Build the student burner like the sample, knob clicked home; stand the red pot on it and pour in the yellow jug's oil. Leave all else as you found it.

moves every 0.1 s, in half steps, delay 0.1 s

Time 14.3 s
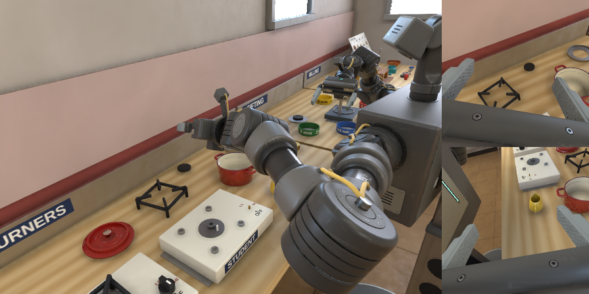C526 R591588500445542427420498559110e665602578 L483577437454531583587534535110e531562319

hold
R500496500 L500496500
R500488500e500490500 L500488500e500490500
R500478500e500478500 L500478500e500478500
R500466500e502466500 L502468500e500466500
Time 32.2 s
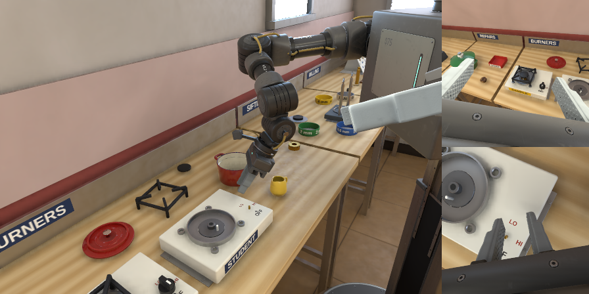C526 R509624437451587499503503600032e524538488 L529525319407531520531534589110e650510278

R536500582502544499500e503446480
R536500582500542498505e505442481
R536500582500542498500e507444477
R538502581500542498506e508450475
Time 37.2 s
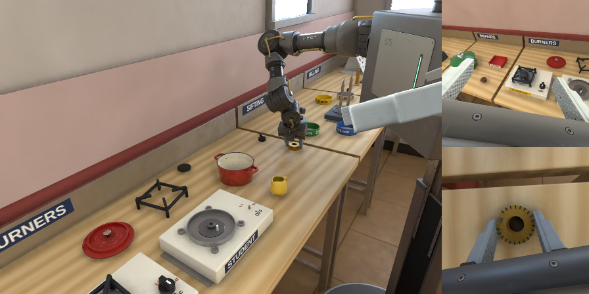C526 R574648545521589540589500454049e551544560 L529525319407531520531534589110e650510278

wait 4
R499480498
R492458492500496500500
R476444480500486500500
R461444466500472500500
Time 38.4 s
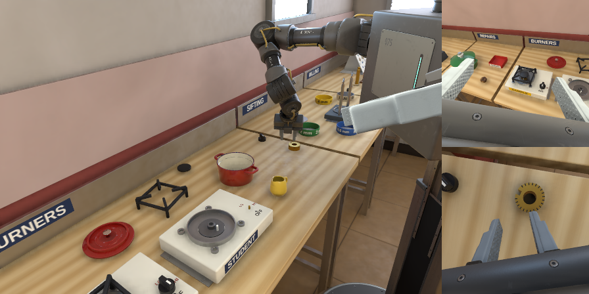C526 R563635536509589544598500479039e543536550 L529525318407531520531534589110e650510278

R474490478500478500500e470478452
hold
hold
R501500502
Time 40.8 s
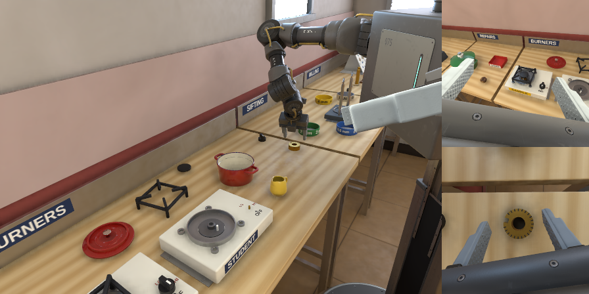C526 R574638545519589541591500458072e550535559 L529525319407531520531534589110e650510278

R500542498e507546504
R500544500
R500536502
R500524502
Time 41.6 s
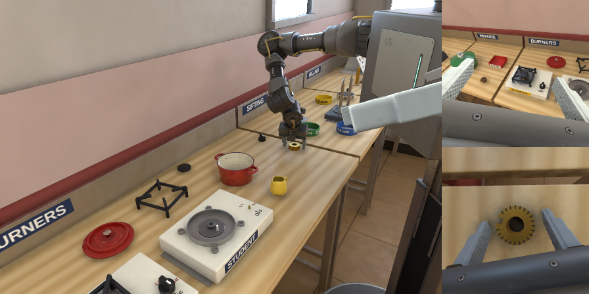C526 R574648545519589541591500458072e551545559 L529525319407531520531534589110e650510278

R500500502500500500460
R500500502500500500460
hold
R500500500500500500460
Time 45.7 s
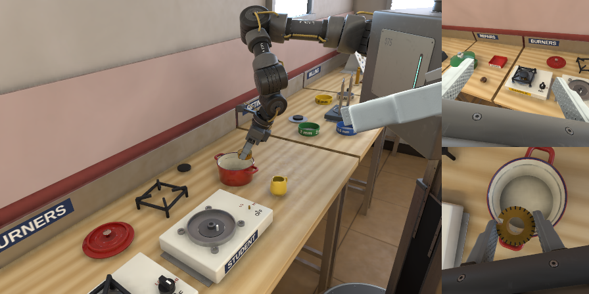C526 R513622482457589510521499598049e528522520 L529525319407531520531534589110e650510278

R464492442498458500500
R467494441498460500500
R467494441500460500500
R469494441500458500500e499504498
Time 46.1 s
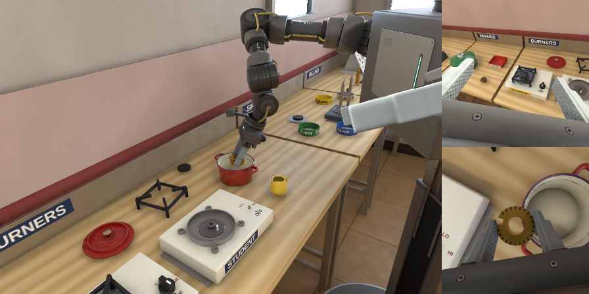C526 R506621470455589497492500600049e529523523 L529525319407531520531534589110e650510278

R469494439500458500500e499500496
R471496440500458502500e496506491
R473496440500460502500e496506489
R473496440500460500500e495506485
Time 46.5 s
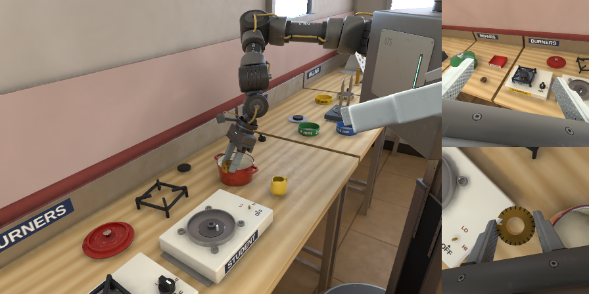C526 R499621458458589484464500593049e528524521 L529525319407531520531534589110e650510278

R475496439500458500500e493506478
R478496437500458500500e493504476
R480498438498460500500e492504471
R482498436498460500500
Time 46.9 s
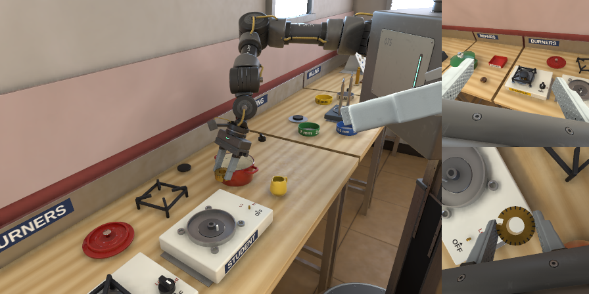C526 R494620446464590473439499579049e527526517 L529525319407531520531534589110e650510278

R482498436500460502500
R484500437500458502500
R486502437500460500500
R486502437500460500500
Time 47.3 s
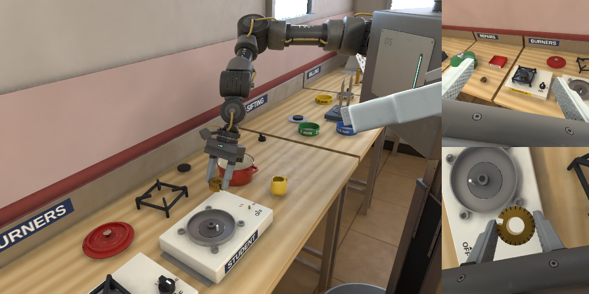C526 R491621433473589464419500559049e525527509 L529525319407531520531534589110e650510278

R488504436500460500500
R490506436500460502500
R492510430500462502500
R492516430500468500500
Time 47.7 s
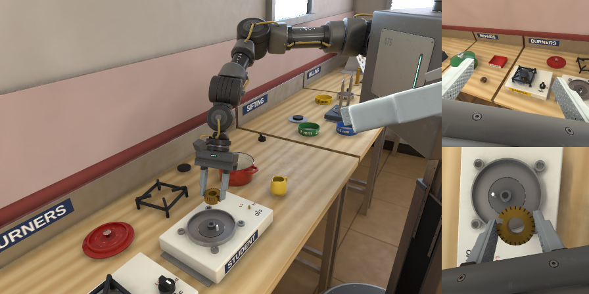C526 R488622420485589458406500534049e524529497 L529525319407531520531534589110e650510278

R494526445500480500500
R496532464
R497522485
hold
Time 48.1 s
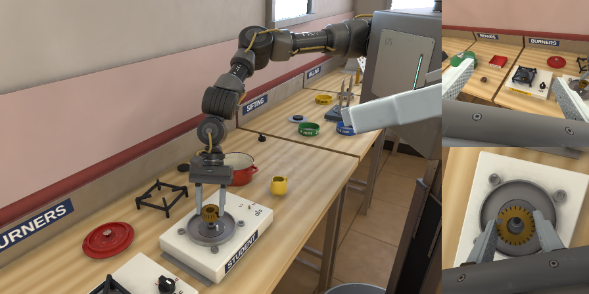C526 R487627408492590456402500518049e525534485 L529525318407531520531534589110e650510278

hold
R501498502
hold
R500502500
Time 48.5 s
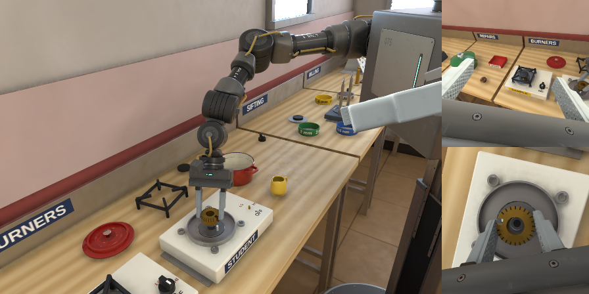C526 R487628408491589456402500519049e525535484 L529525319407531520531534589110e650510278

R500508500498498500500
R502514500
R501516502
R501514502
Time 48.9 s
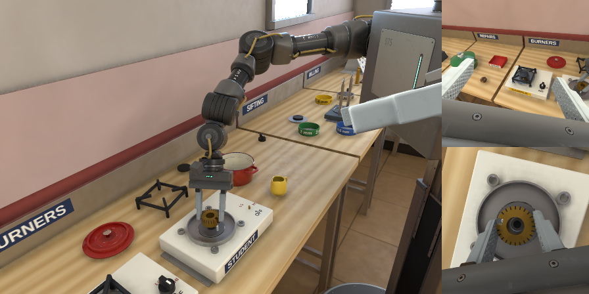C526 R487630407492589455402500518049e525537484 L529525319407531520531534589110e650510278

R500514500
R500514500
R502514500
R502510500
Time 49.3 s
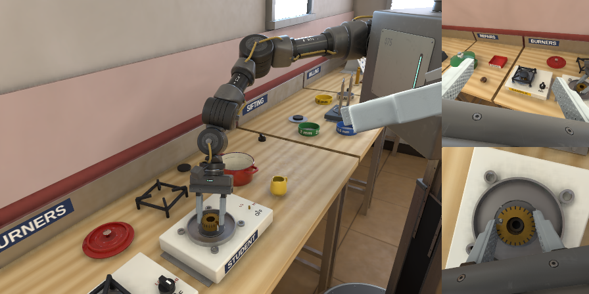C526 R487633408492589455402500518049e525540483 L529525319407531520531534589110e650510278

hold
R500500502
hold
hold
R500500500500500500513
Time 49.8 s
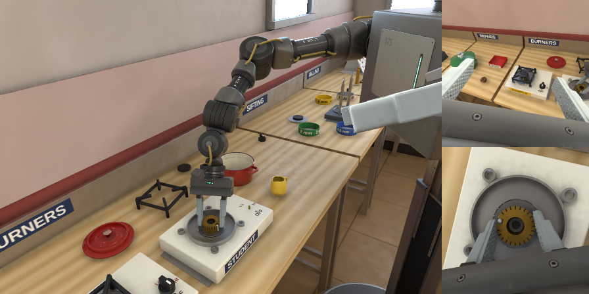C526 R487635408492589455402500518049e525541483 L529525319407531520531534589110e650510278

hold
hold
hold
hold
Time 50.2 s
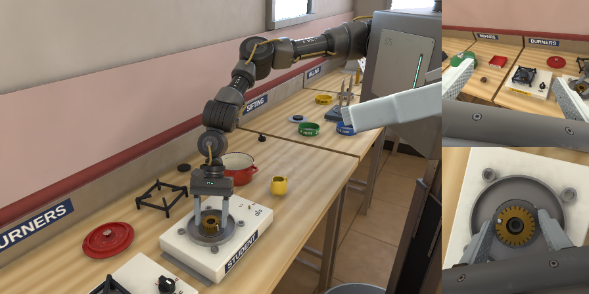C526 R487635408492589455402500518062e525541483 L529525319407531520531534589110e650510278

hold
R500480500
R499462506500502500500
R492446527500510500500
R484450552500518500500
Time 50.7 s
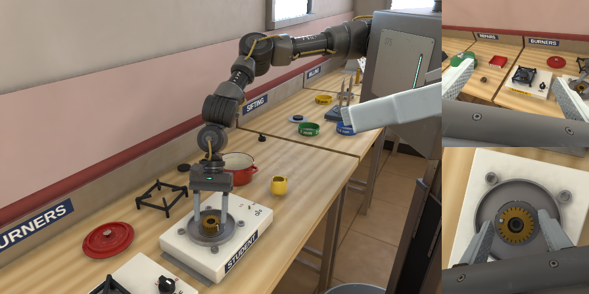C526 R487630408491589455402500519062e525538484 L529525319407531520531534589110e650510278

R478460569498528500500e497462565 Le502500500
R476478577498534500500
R475490578498538500500
R474494576498540501503
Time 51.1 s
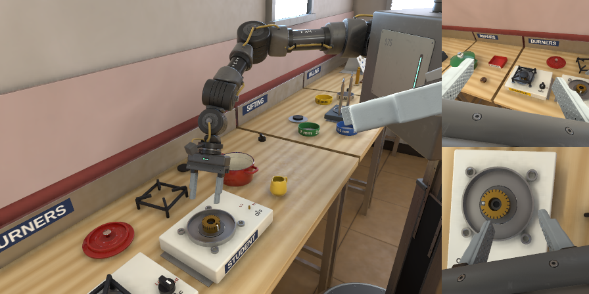C526 R482623422482589457408500538062e524531496 L529525319407531520531534589110e650510278

R473496578500540502500
R475498578500540502505
R473500578498540501500
R473502580498540500500
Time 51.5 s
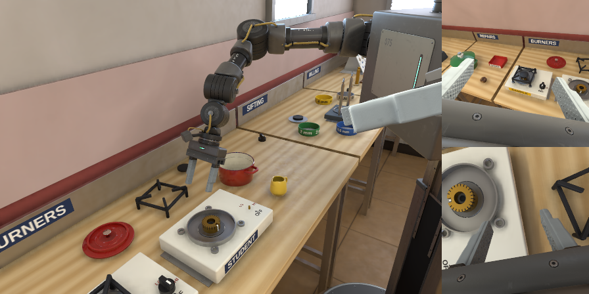C526 R477622437470588463422500563067e525530508 L529525319407531520531534589110e650510278

R475502580500540500500
R475502578500538502505
R475504578500540502500
R475506578500540502500
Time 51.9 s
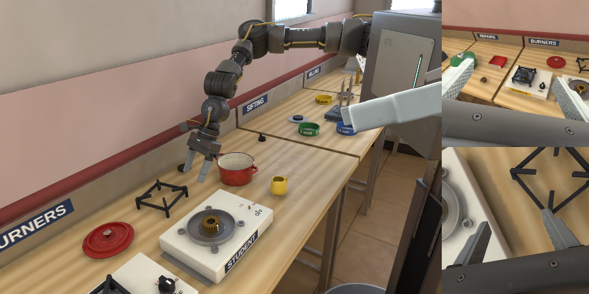C526 R471623453461587472442500582072e527531518 L529525319407531520531534589110e650510278

R475506578500540502500e510504529
R475506580500538502504e510504529
R477506581500538502500e506502526
R477510581500540502500
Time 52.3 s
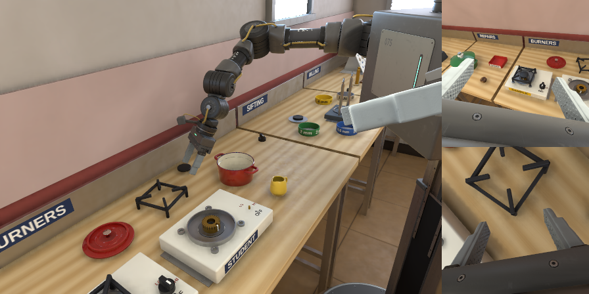C526 R466624469453587483466500594076e529533525 L529525319407531520531534589110e650510278

R477512579501540502500
R479512579501540502500
R479512581501540502500
R479514579500540502500
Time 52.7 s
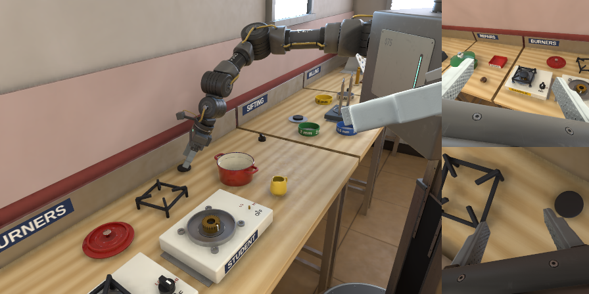C526 R462626485449586497494500600076e531535529 L529525319407531520531534589110e650510278

R479518579500540502500
R479522579501540502500
R480528577501538502500
R481534572501534502500
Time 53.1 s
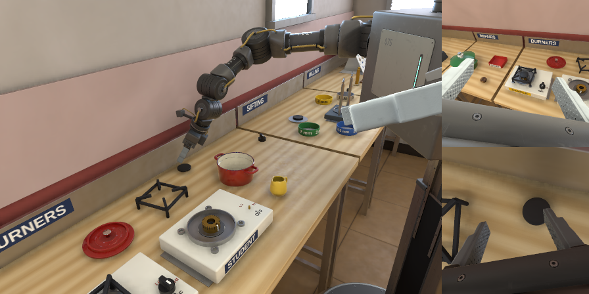C526 R457630501449585511522500598076e531539531 L529525319407531520531534589110e650510278

R488542553501524502500
R493540529
R498526510
R500510502500500500500
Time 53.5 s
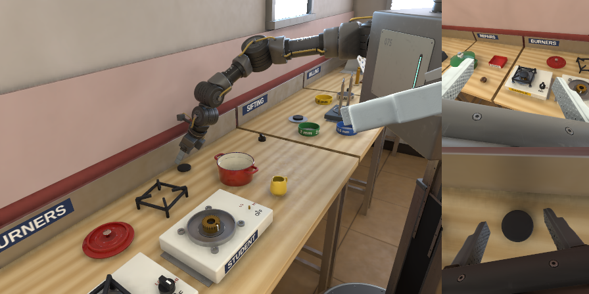C526 R455638511451585519535500594076e532545529 L529525319407531520531534589110e650510278

hold
hold
hold
R500512498e496502491
R501526496
